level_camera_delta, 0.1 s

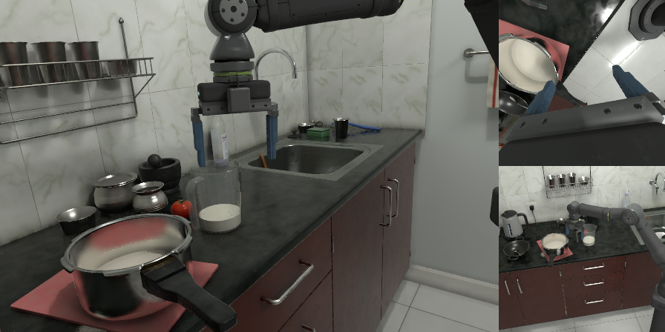R -33 149 588, -4 100 -1, 97 4 25, 110. Camera 528, -2 28 96, 100 8 0

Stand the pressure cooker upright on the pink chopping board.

R500500500500500500500
